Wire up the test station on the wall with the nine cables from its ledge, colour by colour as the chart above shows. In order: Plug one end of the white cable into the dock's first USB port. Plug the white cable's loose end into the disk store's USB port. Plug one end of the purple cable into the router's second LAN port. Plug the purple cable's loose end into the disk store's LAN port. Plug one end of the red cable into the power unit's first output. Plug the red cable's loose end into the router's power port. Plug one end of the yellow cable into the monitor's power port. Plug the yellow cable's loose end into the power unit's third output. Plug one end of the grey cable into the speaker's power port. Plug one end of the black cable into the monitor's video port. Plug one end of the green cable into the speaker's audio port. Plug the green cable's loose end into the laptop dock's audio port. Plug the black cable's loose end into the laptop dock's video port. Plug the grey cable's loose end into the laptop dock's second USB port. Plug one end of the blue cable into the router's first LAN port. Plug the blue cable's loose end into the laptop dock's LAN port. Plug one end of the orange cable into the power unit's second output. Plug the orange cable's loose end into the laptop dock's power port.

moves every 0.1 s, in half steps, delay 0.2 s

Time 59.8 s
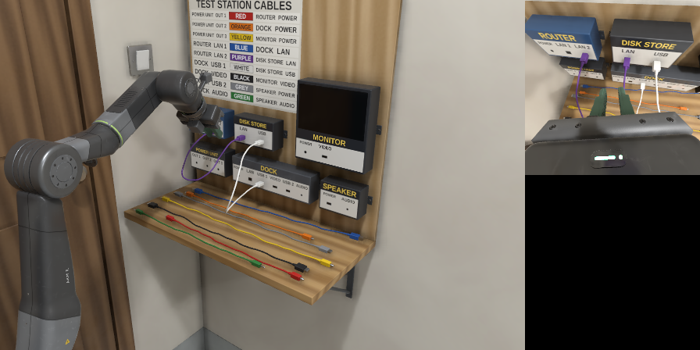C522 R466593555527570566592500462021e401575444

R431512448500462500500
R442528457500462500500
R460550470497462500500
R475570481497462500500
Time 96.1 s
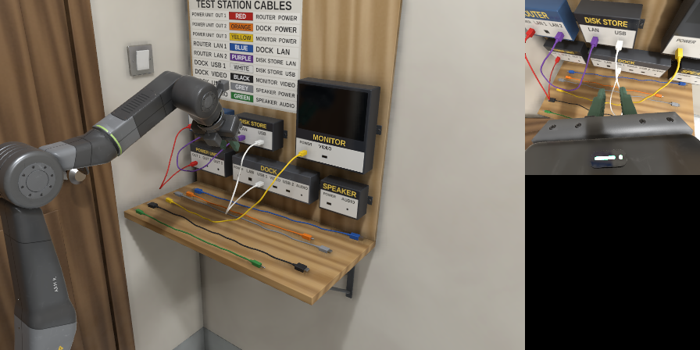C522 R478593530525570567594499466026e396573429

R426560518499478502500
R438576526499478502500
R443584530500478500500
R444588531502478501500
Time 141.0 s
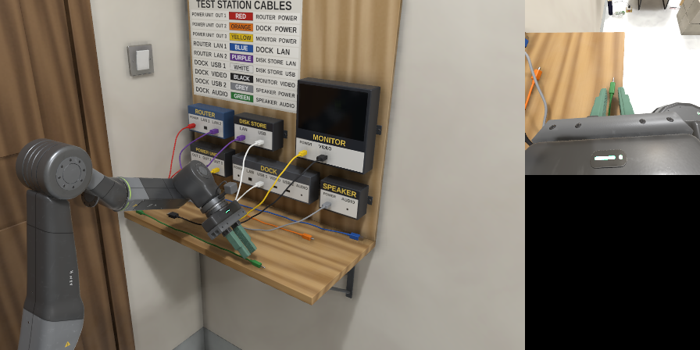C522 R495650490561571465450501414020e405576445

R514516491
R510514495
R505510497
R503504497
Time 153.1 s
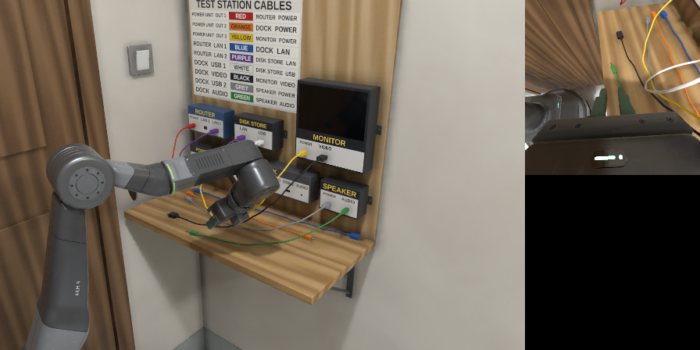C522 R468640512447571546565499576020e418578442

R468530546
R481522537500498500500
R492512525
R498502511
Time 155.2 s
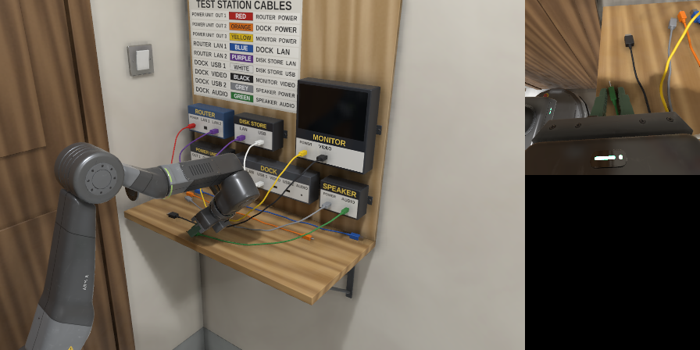C522 R454655527441571539556500583020e419580450

hold
hold
hold
hold
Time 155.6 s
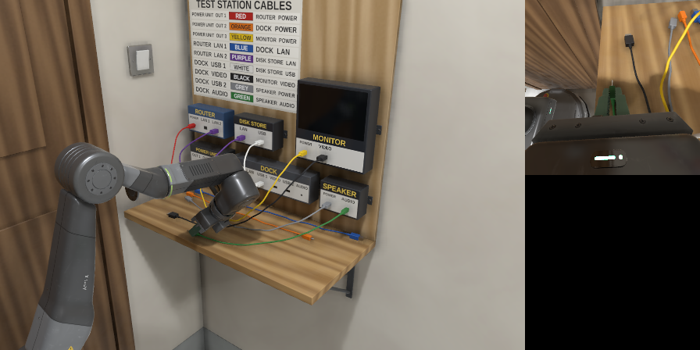C522 R454655527441571539556500583010e419580450

hold
R504488495
R508478491500502500500
R517468486500510500500
R530464481500520500500
R539466473501528498500
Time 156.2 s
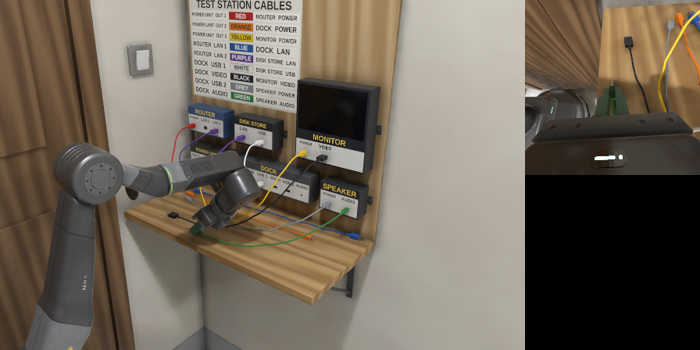C522 R455652526442571540557500582010e418579449

R545474470501532498500
R547476467500536500500
R550478467500536500500
R550478467500536500500
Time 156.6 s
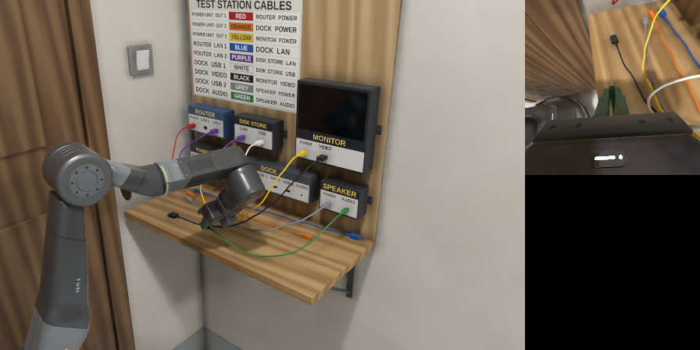C522 R465645519454571554576500565010e415577441

R549480468500536500500
R549478468500538500500
R549478468500538500500
R549478468500536500500
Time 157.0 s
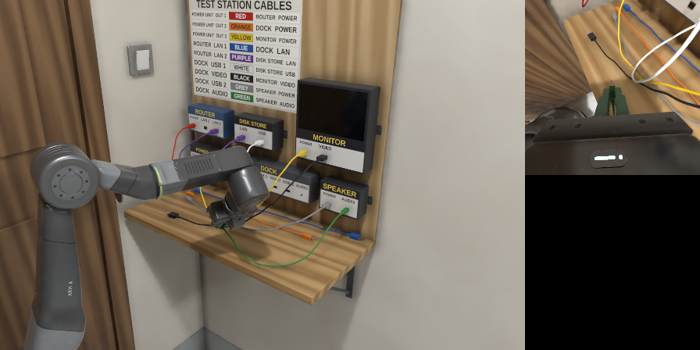C522 R475641513468570563589500545010e413576437

R550480470498536499500
R551482478498538499500
R550484491501538498500
R550488509501536498500
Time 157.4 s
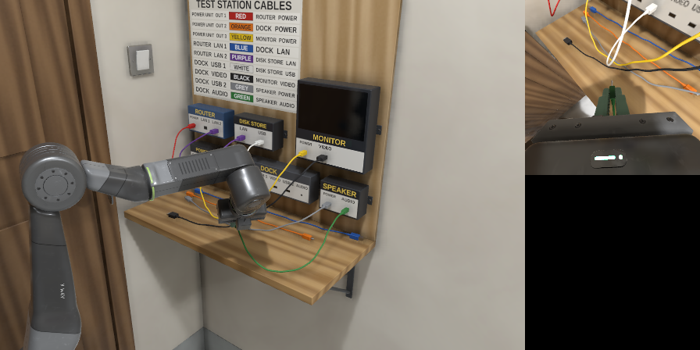C522 R486637506486571569598501519010e409574433

R550492522500536500500
R551494533500536500500
R551494536498538499500
R551492536500538497500
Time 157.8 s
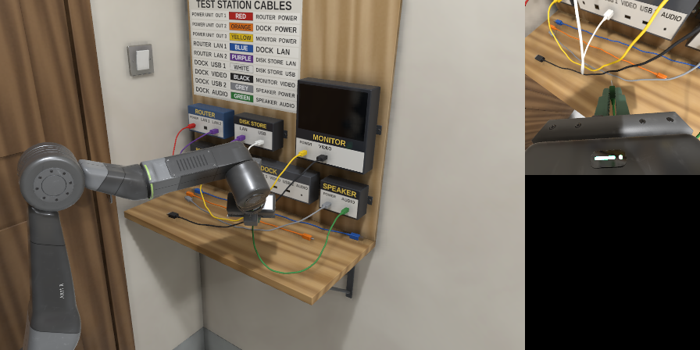C522 R499635510508571570599501488010e409575433

R549492538501536498500
R548494539500536500500
R547492541500538500500
R544490544501536498500
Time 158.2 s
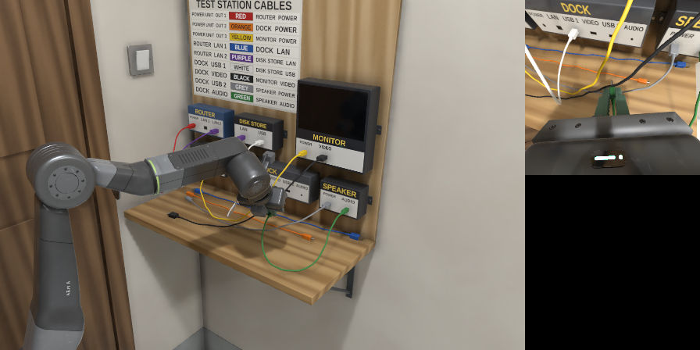C522 R509634517524571566594500465010e411575436

R542492547501532498500
R539494547501524498500
R534494543501516498500
R523496531500508500500
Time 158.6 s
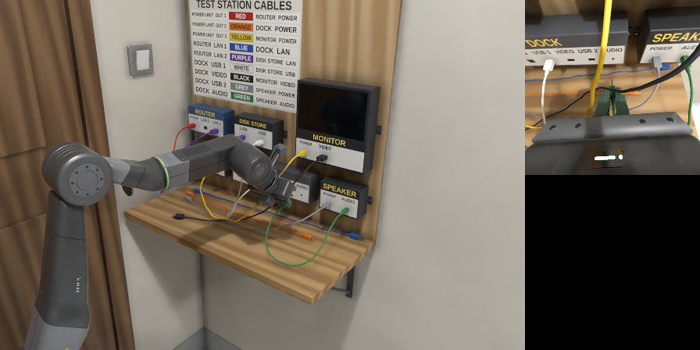C522 R519632527540571558582500443010e416577443

R514498517
R505496507
hold
R498498499
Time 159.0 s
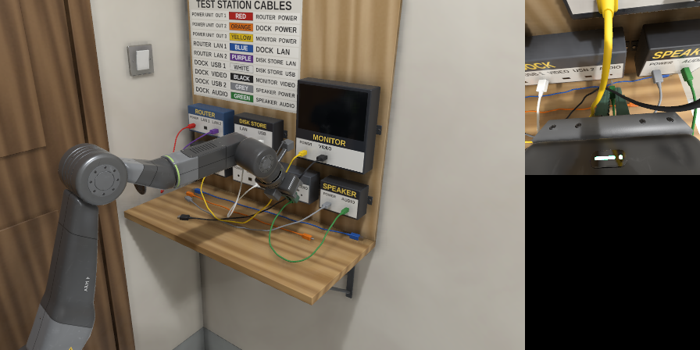C522 R524632533543571556579500438010e420580450

hold
hold
R500498503500502497500
R503498505
R506500508
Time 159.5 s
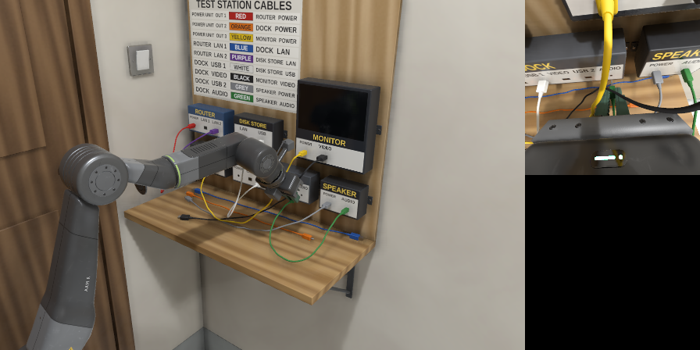C522 R524632533543571556579500438010e421580450

R506498508
R505498510
R503498508
R505498507
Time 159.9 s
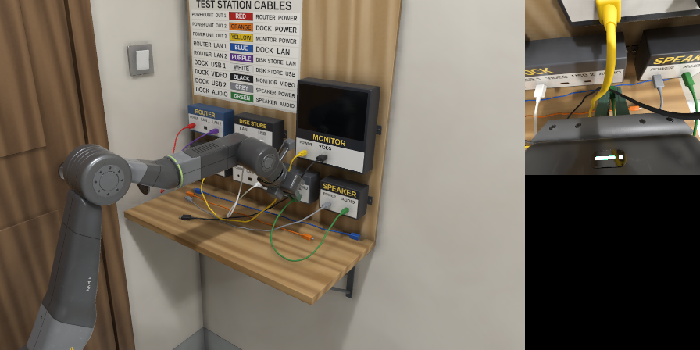C522 R525632535545570555578499438010e422581451

R508500509
R509500511
R509500511
R509500511
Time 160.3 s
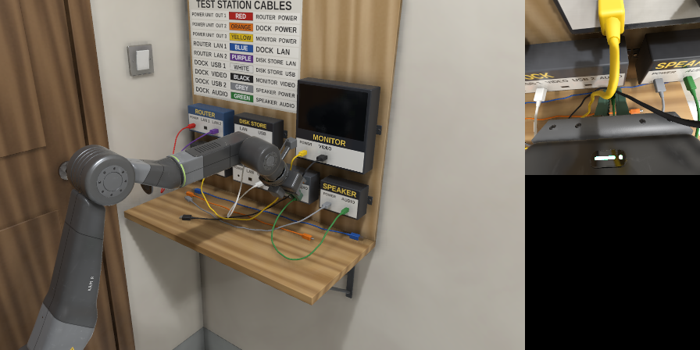C522 R526632536544571555578499438010e423582453

R511500515
R514500517
R512500516
R500500500501500498500
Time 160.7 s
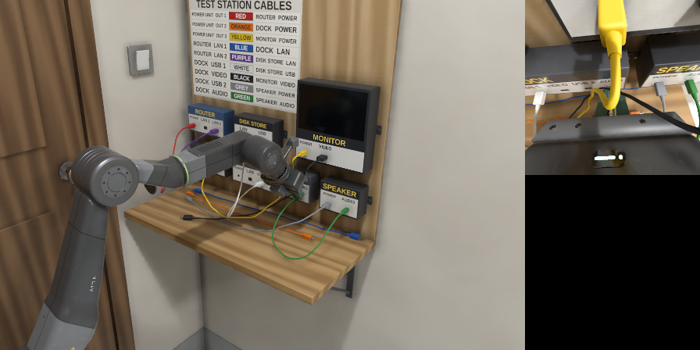C522 R527632538544571555578500438010e425583455

hold
hold
hold
hold
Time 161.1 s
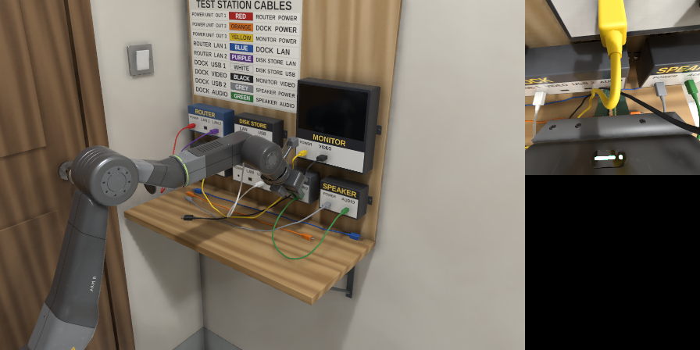C522 R527632538544571555578499438010e424583454

hold
R498498499
hold
hold
hold
R498498499500500500524
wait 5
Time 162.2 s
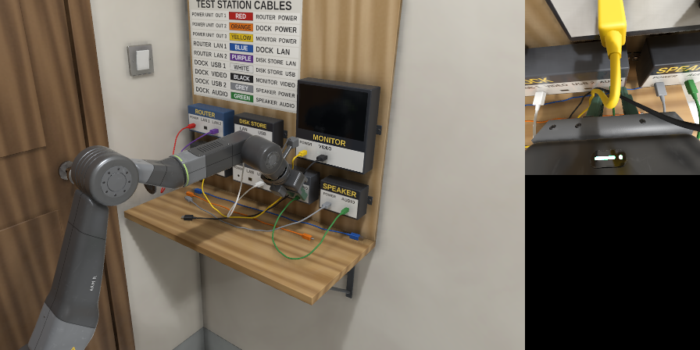C522 R527632538544571555578499438034e424583454

R497498497
R494490492501500498500
R486478483
R469464462
R456454443
